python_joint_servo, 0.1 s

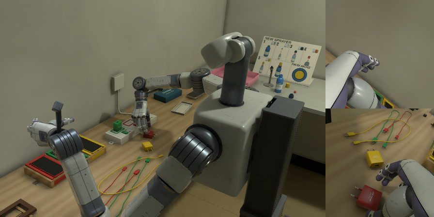R joints 82 38 -100 51 -49 93 87, 557 -291 47, -27 -8 -96, -29 96 0, 58, tips 15 11 125, 24 85 126, 6 83 125, -10 40 66, -22 39 60. L joints 25 29 24 125 60 -82 79, 537 296 344, 47 -86 -21, -86 -50 12, 96, tips 15 12 123, 21 -106 124, 4 -106 125, -13 -107 122, -28 -104 102. Torso joints 656. Base. Camera -273 967 894, 46 -77 -44, -85 -53 5
right.servo_j([1.434, 0.665, -1.749, 0.886, -0.859, 1.620, 1.519])
right.gripper.move(0.058)
right.move_thumb(0.015, 0.011, 0.125)
right.move_index(0.024, 0.085, 0.126)
right.move_middle(0.006, 0.083, 0.125)
right.move_ring(-0.010, 0.040, 0.066)
right.move_little(-0.022, 0.039, 0.060)
left.servo_j([0.430, 0.508, 0.415, 2.182, 1.044, -1.432, 1.373])
left.gripper.move(0.096)
left.move_thumb(0.015, 0.012, 0.123)
left.move_index(0.021, -0.106, 0.124)
left.move_middle(0.004, -0.106, 0.125)
left.move_ring(-0.013, -0.107, 0.122)
left.move_little(-0.028, -0.104, 0.102)
torso.move(0.656)
base.move(0.000, 0.000, 0.000)

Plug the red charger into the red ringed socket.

right.servo_j([1.401, 0.660, -1.751, 0.874, -0.866, 1.595, 1.494])
right.gripper.move(0.051)
right.move_thumb(0.015, 0.014, 0.125)
right.move_index(0.024, 0.082, 0.126)
right.move_middle(0.006, 0.078, 0.125)
right.move_little(-0.021, 0.039, 0.059)
